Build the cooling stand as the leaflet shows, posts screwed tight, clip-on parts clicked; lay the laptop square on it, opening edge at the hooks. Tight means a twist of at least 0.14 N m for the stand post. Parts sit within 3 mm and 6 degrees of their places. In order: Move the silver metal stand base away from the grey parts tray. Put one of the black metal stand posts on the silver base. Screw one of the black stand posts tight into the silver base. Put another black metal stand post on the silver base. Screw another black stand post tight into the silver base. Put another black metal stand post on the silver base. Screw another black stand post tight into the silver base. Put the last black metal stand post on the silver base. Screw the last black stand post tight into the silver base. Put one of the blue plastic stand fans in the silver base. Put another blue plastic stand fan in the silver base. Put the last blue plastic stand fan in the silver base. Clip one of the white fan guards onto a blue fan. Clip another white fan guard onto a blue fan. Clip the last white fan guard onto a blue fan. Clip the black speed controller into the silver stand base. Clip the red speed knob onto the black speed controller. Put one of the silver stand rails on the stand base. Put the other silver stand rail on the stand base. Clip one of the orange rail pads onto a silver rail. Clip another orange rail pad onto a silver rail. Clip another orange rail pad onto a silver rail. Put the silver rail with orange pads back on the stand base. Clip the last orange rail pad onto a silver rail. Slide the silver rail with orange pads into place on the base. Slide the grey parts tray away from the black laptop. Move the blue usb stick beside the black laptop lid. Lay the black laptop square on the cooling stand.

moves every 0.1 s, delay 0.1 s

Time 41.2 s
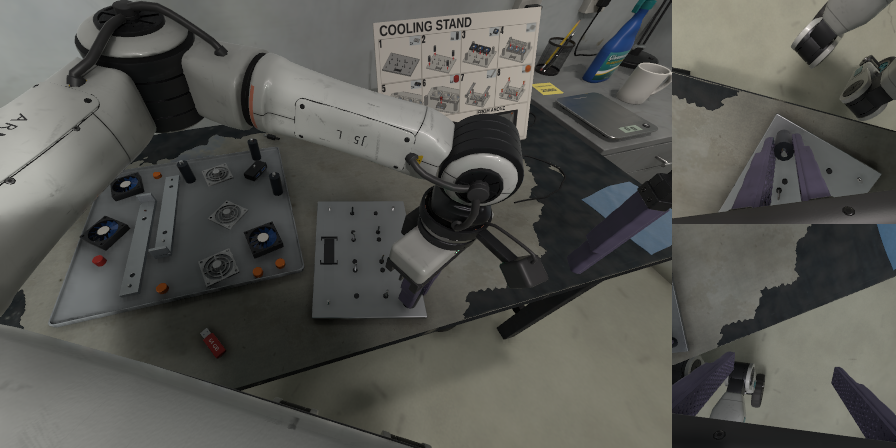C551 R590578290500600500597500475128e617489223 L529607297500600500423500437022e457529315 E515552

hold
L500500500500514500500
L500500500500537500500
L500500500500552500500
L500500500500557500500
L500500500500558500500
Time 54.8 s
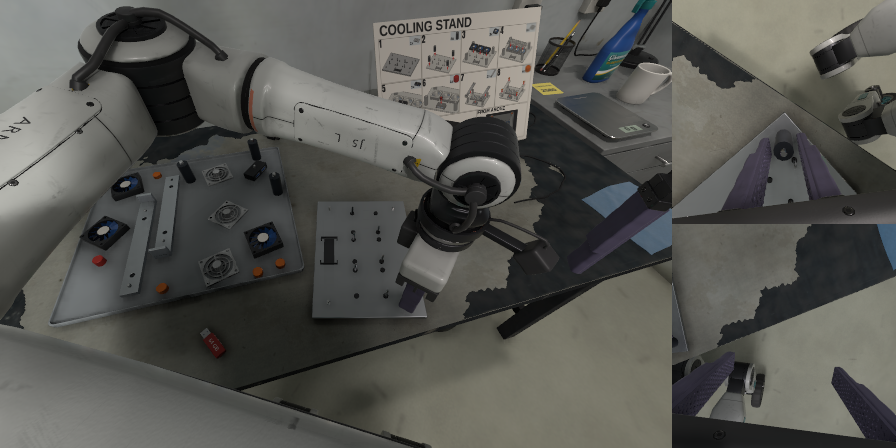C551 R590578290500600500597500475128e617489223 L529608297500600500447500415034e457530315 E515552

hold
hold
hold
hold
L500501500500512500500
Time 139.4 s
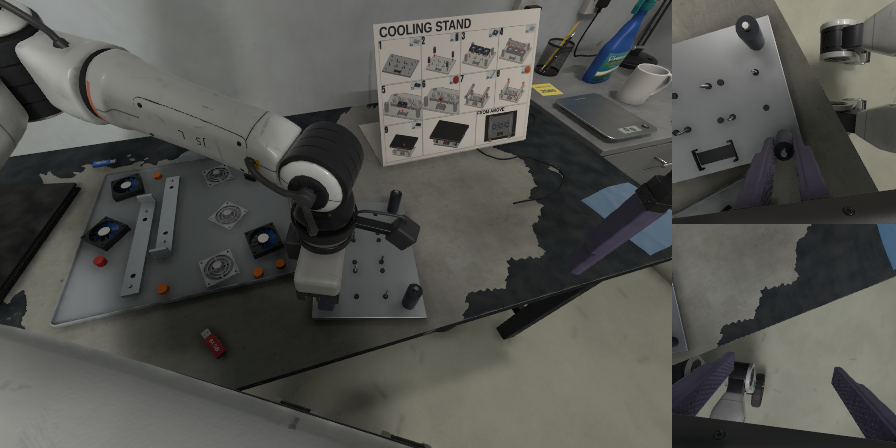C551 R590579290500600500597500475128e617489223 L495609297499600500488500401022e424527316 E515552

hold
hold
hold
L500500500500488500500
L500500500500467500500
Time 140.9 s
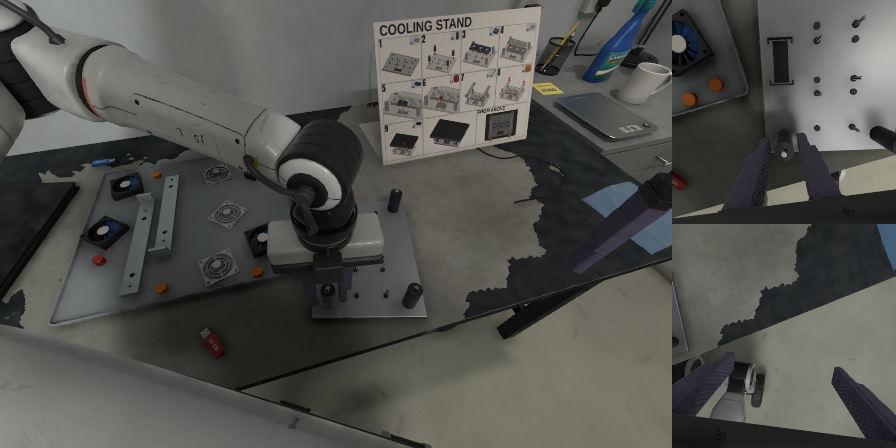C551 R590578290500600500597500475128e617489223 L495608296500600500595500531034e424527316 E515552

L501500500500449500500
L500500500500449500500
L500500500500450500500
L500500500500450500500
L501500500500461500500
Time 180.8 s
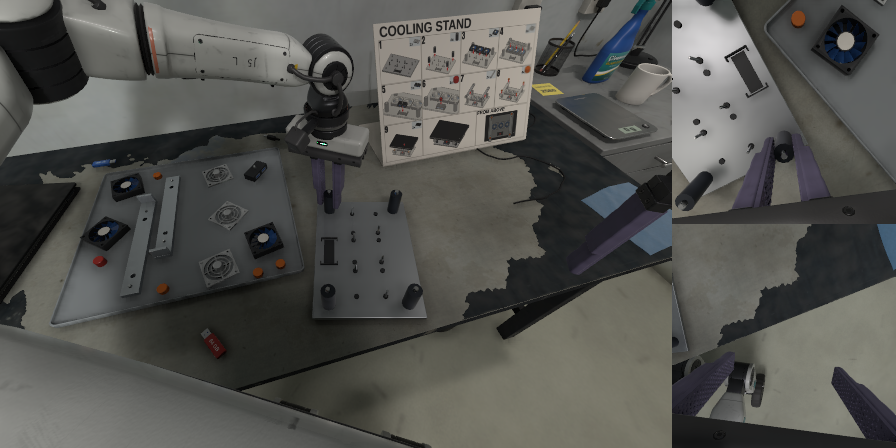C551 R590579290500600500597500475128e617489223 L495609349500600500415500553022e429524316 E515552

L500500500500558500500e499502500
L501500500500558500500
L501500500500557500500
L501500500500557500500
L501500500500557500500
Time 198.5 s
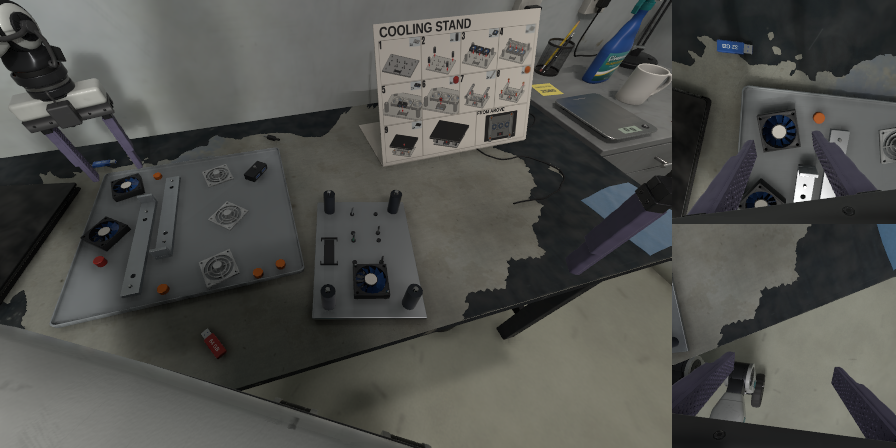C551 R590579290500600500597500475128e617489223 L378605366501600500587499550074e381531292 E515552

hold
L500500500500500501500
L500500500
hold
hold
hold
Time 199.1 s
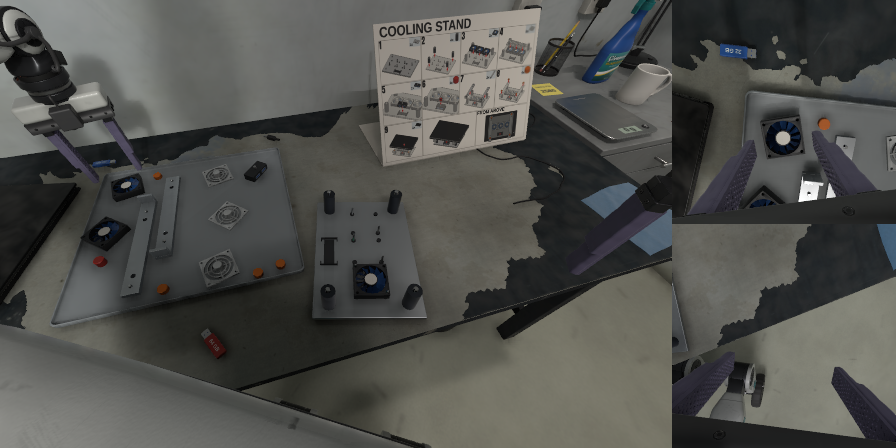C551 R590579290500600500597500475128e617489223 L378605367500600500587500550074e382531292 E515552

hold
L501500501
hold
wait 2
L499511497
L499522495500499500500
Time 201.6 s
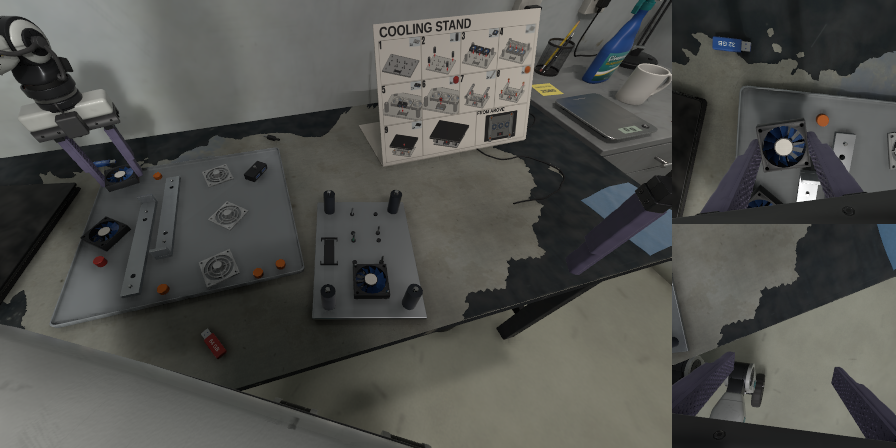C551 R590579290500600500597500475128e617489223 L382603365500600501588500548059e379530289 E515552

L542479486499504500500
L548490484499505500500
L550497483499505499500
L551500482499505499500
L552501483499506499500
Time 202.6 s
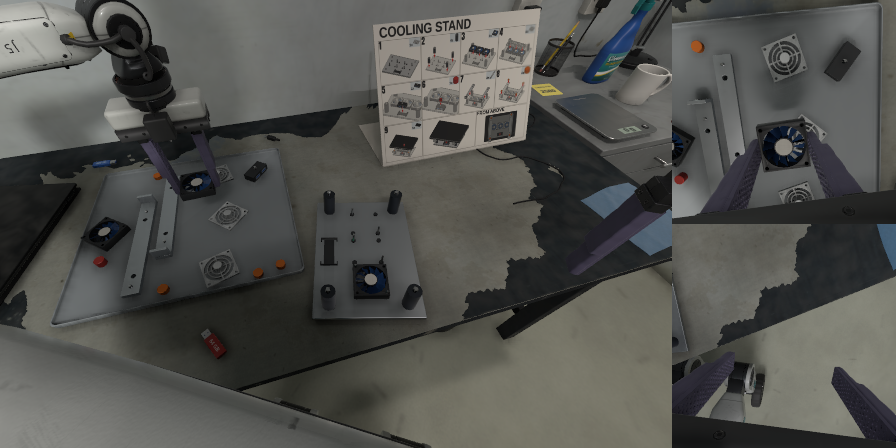C551 R590579290500600500597500475128e617489223 L437598347499600500596501528059e384525294 E515552

L550500484500506500500
L551500483499506500500
L551500483499506499500
L550500483500506499500e530493519
L550500483500506499500e533492518
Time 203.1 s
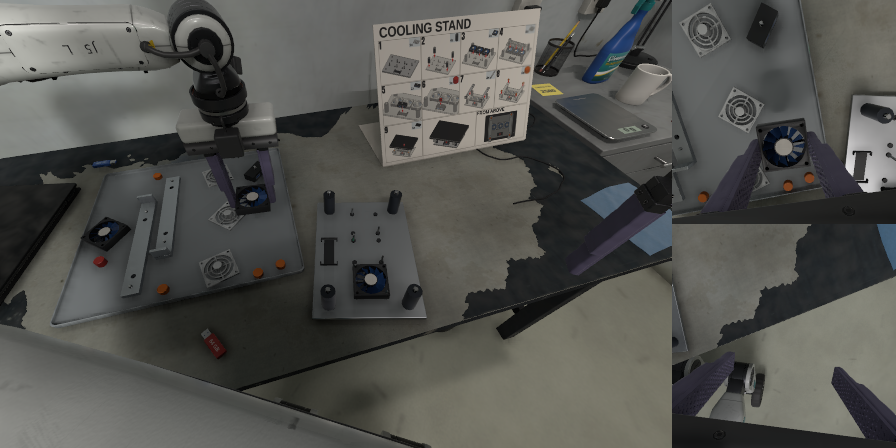C551 R590579290500600500597500475128e617489223 L465598337499600500599501517059e398522305 E515552

L551500484500506499500e537494518
L550500484500506500500
L550500483500505500500
L550500483500504499500
L550500483500504499500
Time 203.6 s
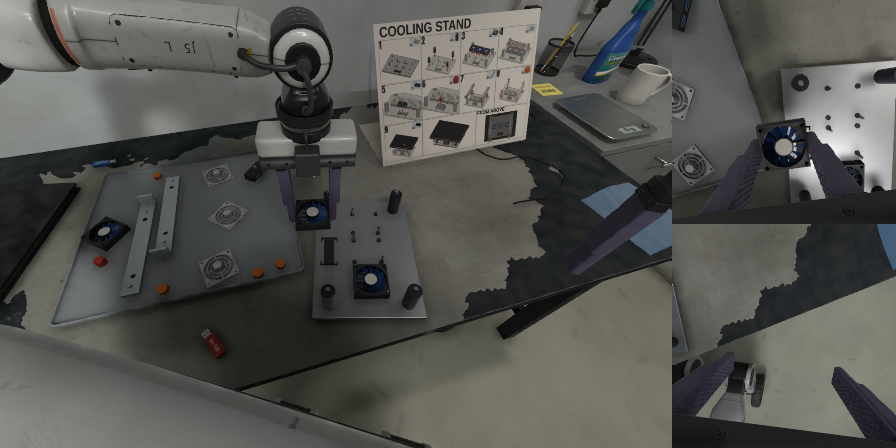C551 R590579290500600500597500475128e617489223 L493597328499600500600501507059e421520314 E515552

L550500484500504499500e544496506
L541503487500503499500e538500504
L526508492500502499500e524504502
L513512496500501499500
L505514500
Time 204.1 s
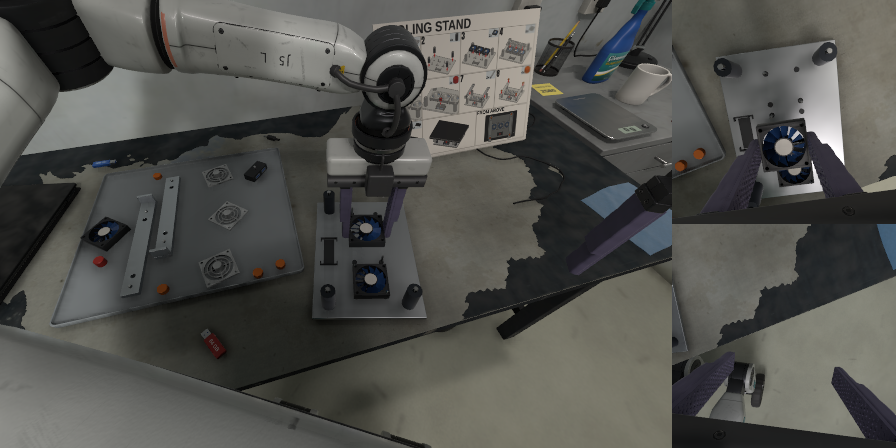C551 R590579290500600500597500475128e617489223 L512600322499600500600501502059e439520316 E515552

L502510502
L500504501
L500501500
hold
hold
L500505501
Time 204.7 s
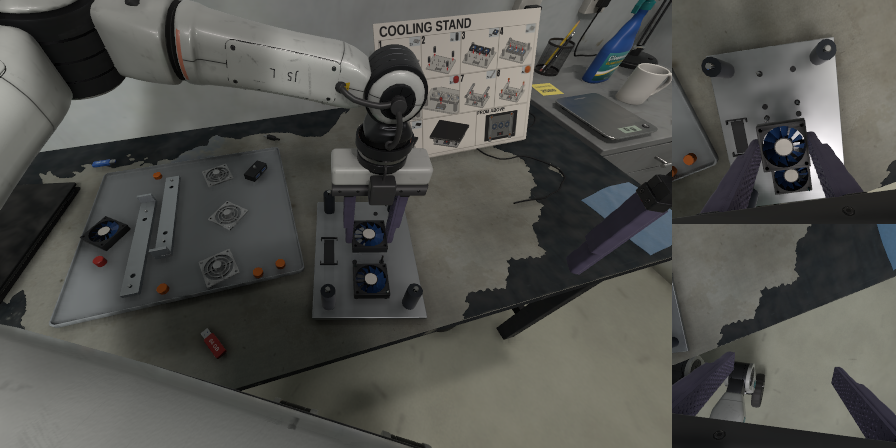C551 R590579290500600500597500475128e617489223 L513603322500600500600500502059e439522316 E515552

L501509501
L501510501
L501509501
hold
L500501500500501500500
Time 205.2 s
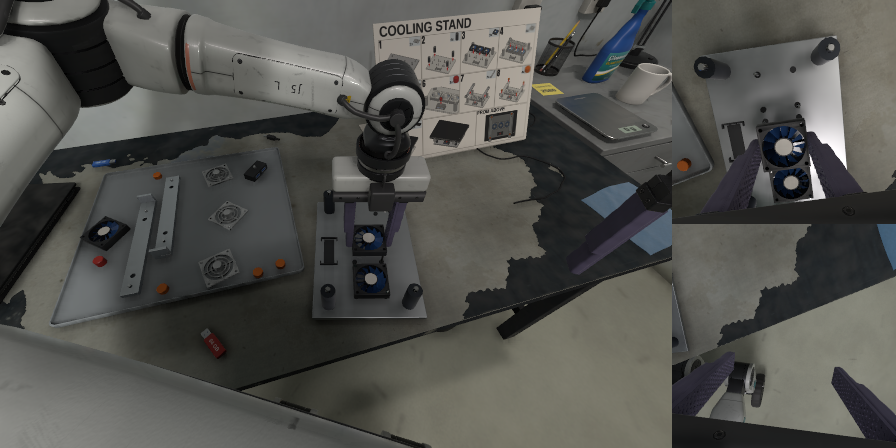C551 R590579290500600500597500475128e617489223 L513608323499600500600501502059e440524317 E515552

L500500500
hold
hold
L500504500
L500508500
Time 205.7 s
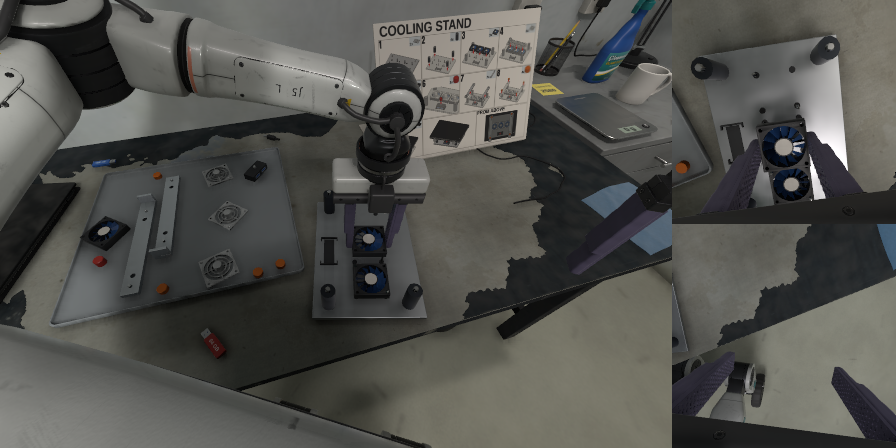C551 R590579290500600500597500475128e617489223 L513608323499600500600501501059e440525317 E515552

L500509500
L500509500
L500509500
L500509500
hold
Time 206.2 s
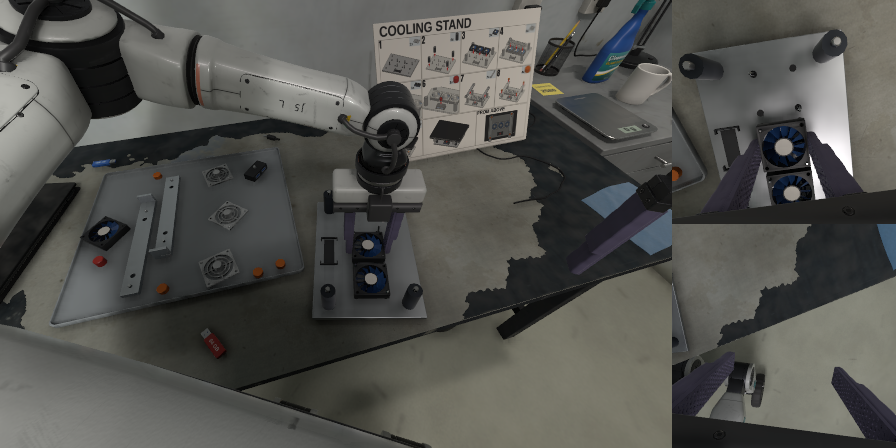C551 R590579290500600500597500475128e617489223 L513614323499600500600501501059e441527317 E515552

L500501500
hold
hold
L500501500500500500515
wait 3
L500500500
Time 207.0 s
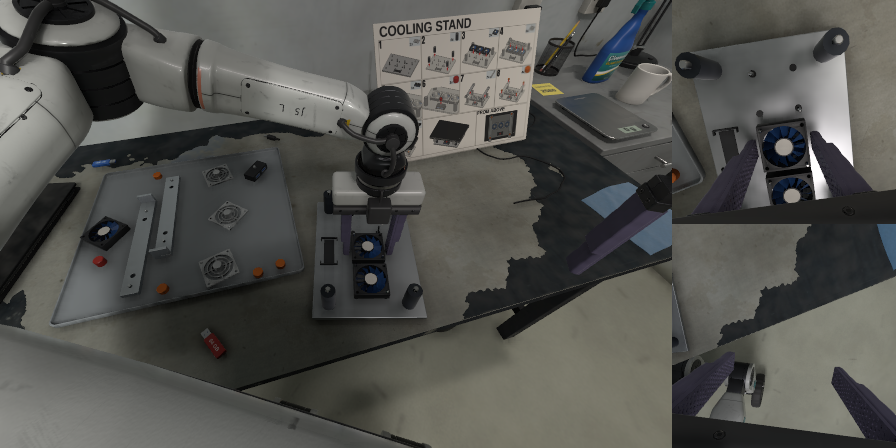C551 R590579290500600500597500475128e617489223 L513614323500600500600500501074e441528317 E515552

hold
L499492500500499500500
L497480500500497500500
L486473501500495500500
L470474503500493500500
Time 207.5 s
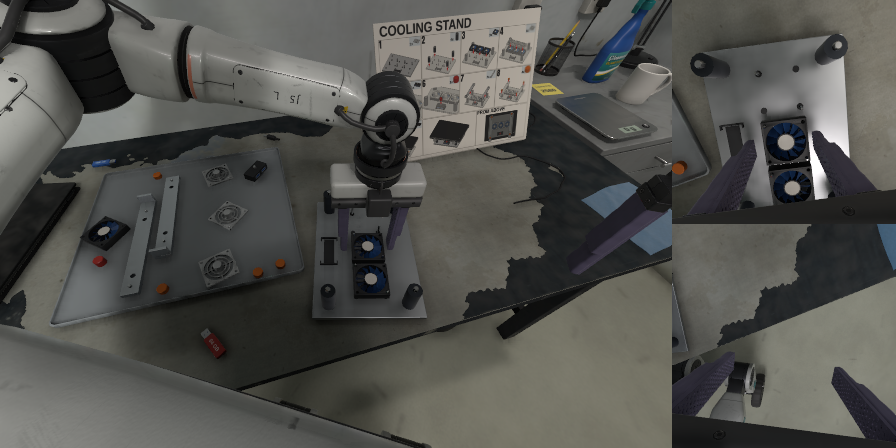C551 R590579290500600500597500475128e617489223 L510607323500600500600500505074e437524317 E515552

L457482504499491500500
L451492504499489500500e452492491
L448499504500488501500
L448500504500487501500
L448500505499487501500
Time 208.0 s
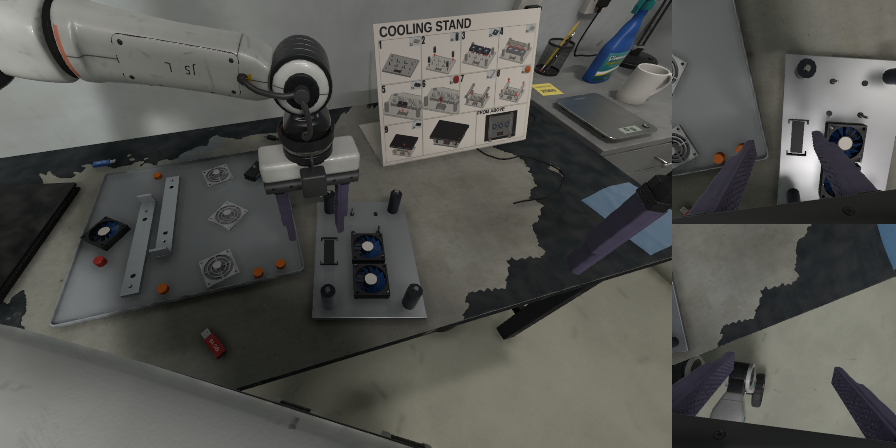C551 R590579290500600500597500475128e617489223 L483602325500600500596500526074e411521311 E515552

L448500505499486501500
L447500504500485501500
L448500504500485500500e459502472
L448500505500485500500
L448500505500485501500
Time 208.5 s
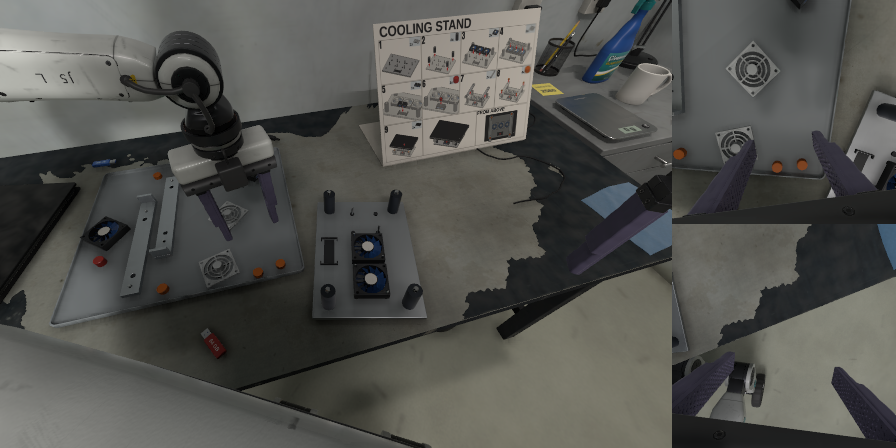C551 R590579290500600500597500475128e617489223 L454602328501600500585499553074e386523296 E515552

L448501504500484501500
L448500504500484501500
L448500505500485501500
L448500505500486501500
L448500505500486501500
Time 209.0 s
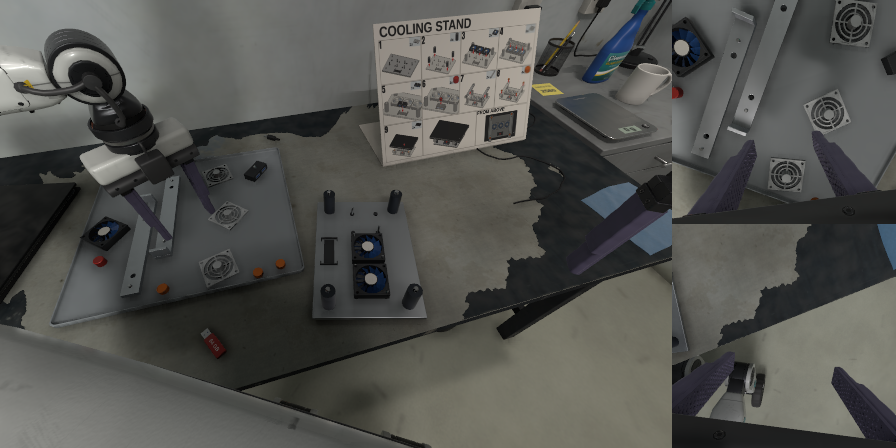C551 R590579290500600500597500475128e617489223 L425602330501600500566500575074e371530277 E515552

L448500505500486501500
L448500505500487501500
L448500504500488501500
L448500504500489501500
L449500505500491501500
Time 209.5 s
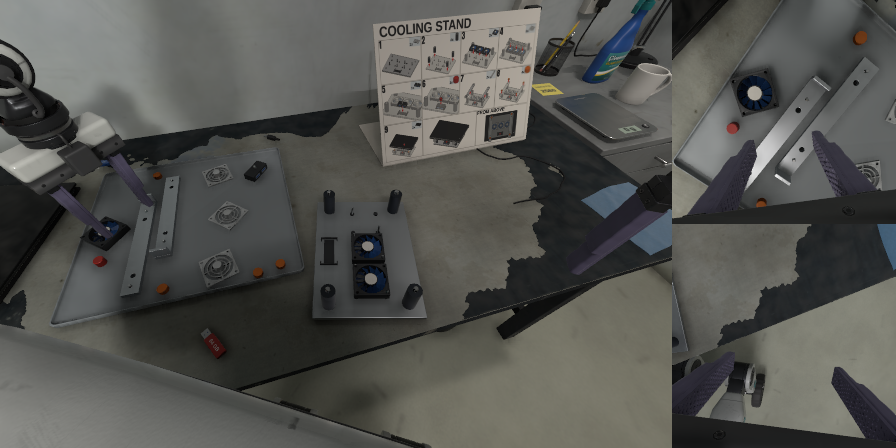C551 R590579290500600500597500475128e617489223 L396602332500600500546500589074e365535264 E515552

L458503504500493501500
L474509502500495501500
L487510502500497501500
L495505501
hold
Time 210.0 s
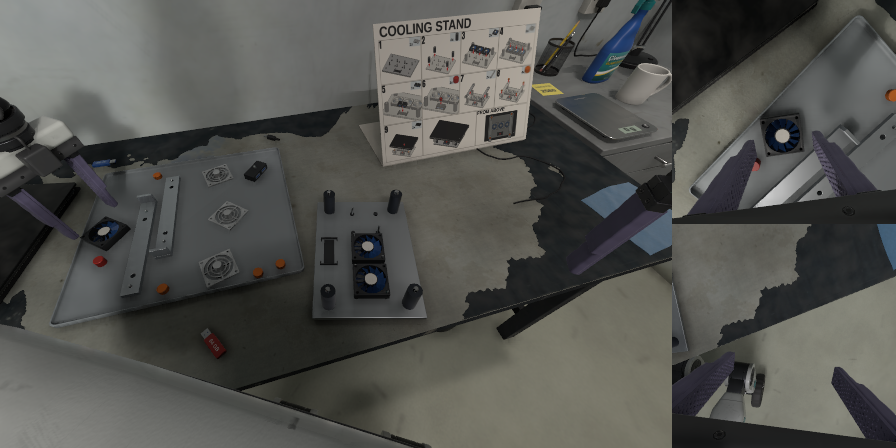C551 R590579290500600500597500475128e617489223 L382605333500600500538500593074e364536261 E515552

hold
L501512499
L500524498501500500500
L500525498
L500521499
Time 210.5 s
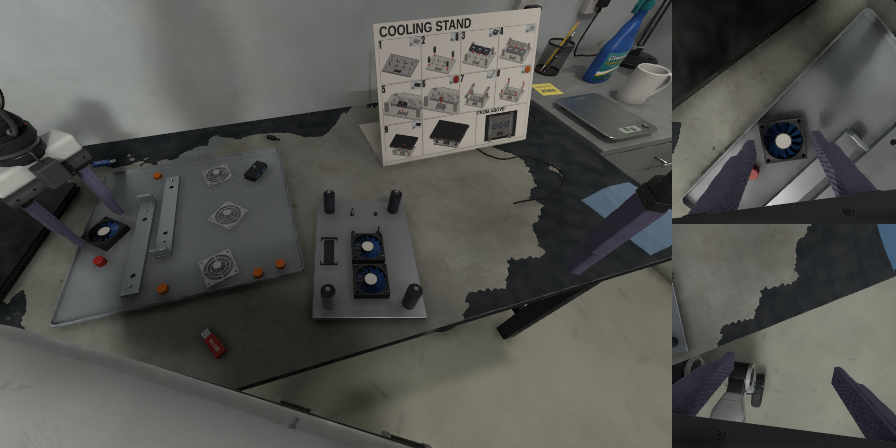C551 R590579290500600500597500475128e617489223 L382613333500600500538500592074e364537260 E515552

L500512500
L500504500
hold
hold
L500500500500500500460
L500500500500500500460
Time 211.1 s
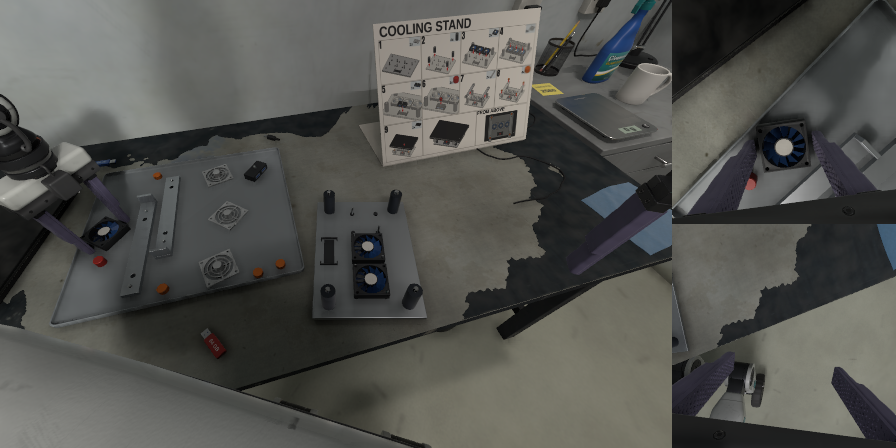C551 R590579290500600500597500475128e617489223 L382616333500600501538500592074e364537261 E515552

L500500500500500500460
L500500500500500500460
L500500500500500500490
L500500500500500500490
L501492500500501500490
L502478500500503500500
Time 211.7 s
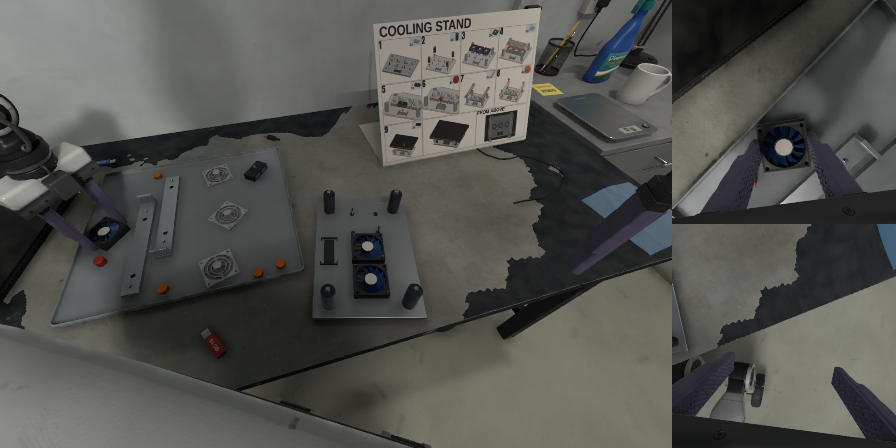C551 R590579290500600500597500475128e617489223 L383615333500600501539500592059e364537260 E515552

L508465501500505500500
L518457501500507500500
L531461501499509500500
L542472502499511500500
L550484503499512500500
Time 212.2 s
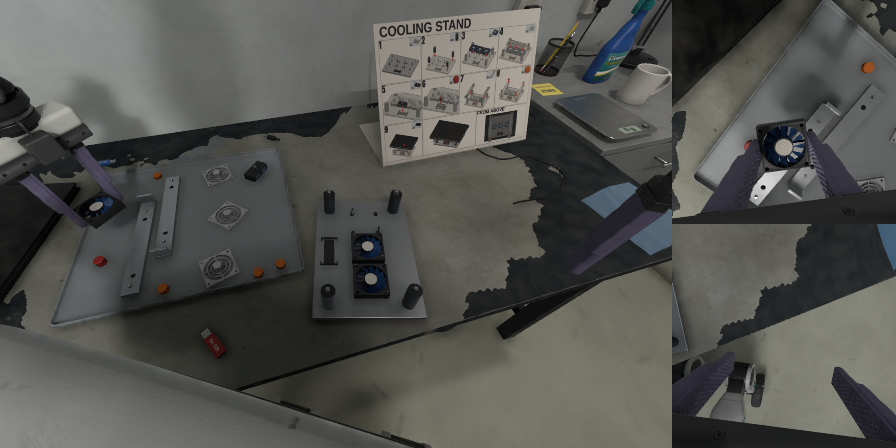C551 R590579290500600500597500475128e617489223 L396595333499600501552500585059e365535265 E515552

L554493502500513500500
L555498502500514499500
L555500502500514499500e516490530
L555501503500514499500e519486531
L555500502500515499500e523488533
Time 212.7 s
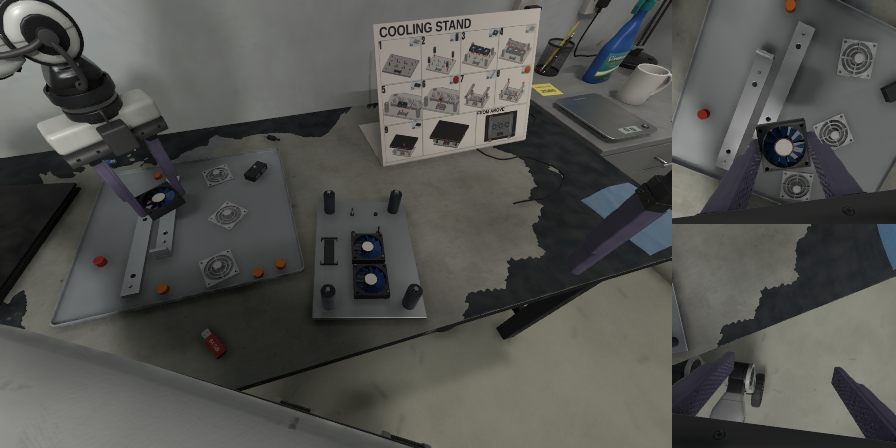C551 R590579290500600500597500475128e617489223 L426594335499600500573500569059e374529281 E515552

L554500502500515500500
L554501502500516499500
L555500502500516499500
L555500503500515499500
L554500503500515499500e540491529
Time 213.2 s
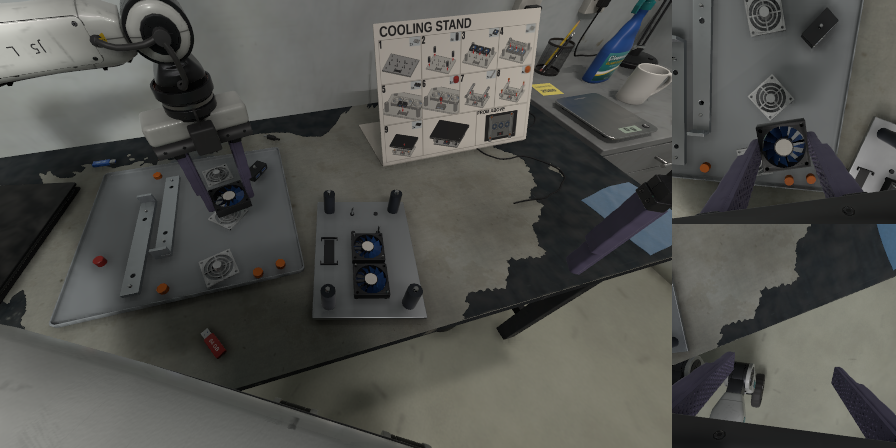C551 R590579290500600500597500475128e617489223 L457594336499600500590501544059e391525300 E515552

L554500502500515499500
L554500502501514500500
L555500502501513499500
L555500502500513499500
L554500503500512499500
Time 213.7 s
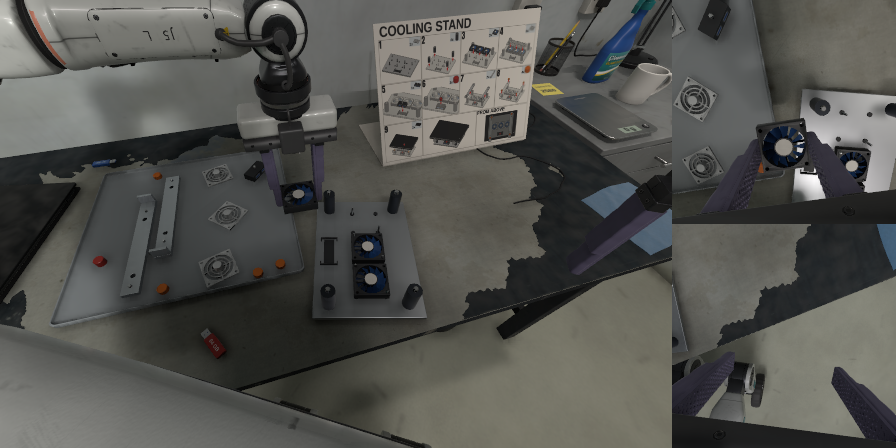C551 R590579290500600500597500475128e617489223 L488594338500600500598501518059e417523313 E515552

L554501503501511499500
L553504502501510499500
L542509502501507500500
L523516502501505500500
L509519502
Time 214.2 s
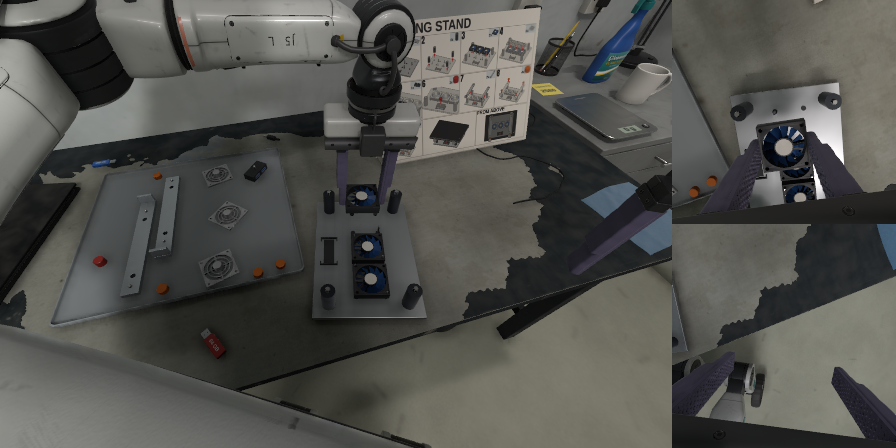C551 R590579290500600500597500475128e617489223 L511598338499600500600501501059e440526317 E515552

L503517502500501499500e501505500
L501511502
L500504501
hold
hold
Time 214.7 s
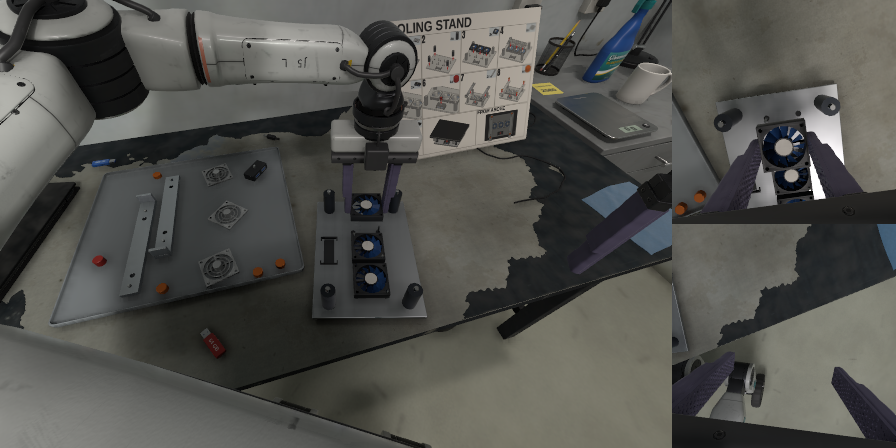C551 R590578290500600500597500475128e617489223 L513603339500600500600500500059e441527317 E515552

hold
hold
hold
L499499500
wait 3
L501505501
L502510502
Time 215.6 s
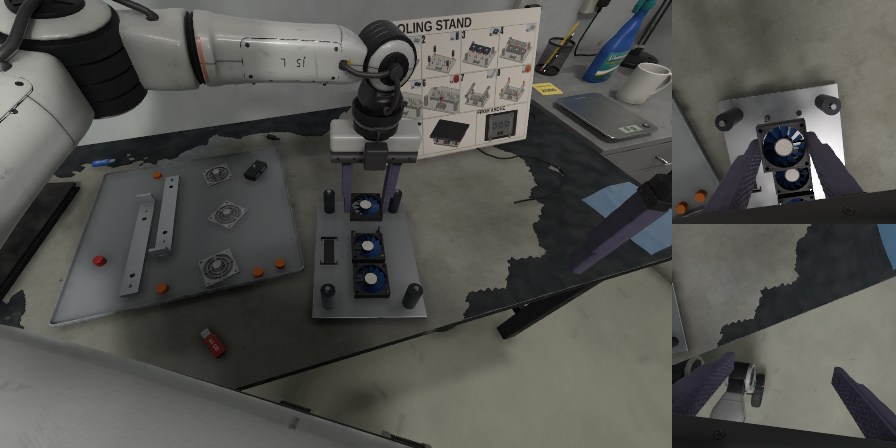C551 R590578290500600500597500475128e617489223 L512603339500600500600500500059e441527317 E515552

L502511501500499499500
L501509501
L500506501
hold
hold
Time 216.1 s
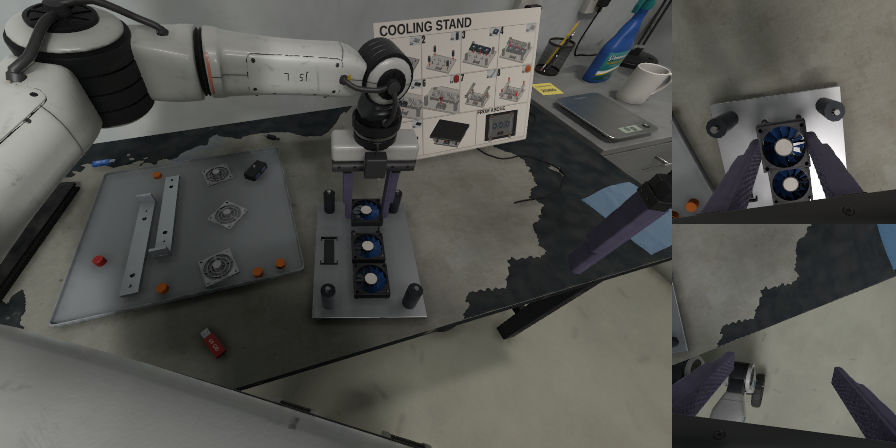C551 R590578290500600500597500475128e617489223 L513608340501600500600499501059e441530317 E515552

hold
L500504500
L500508500
L500509500
L500509500
L500509500
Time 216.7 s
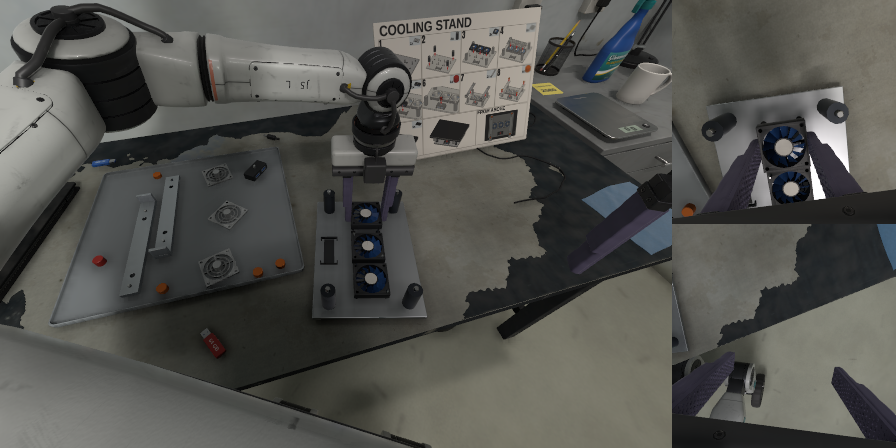C551 R590578290500600500597500475128e617489223 L513611340501600500600499501059e442532317 E515552

L500508500
L500505500
hold
hold
L500501500500500500510
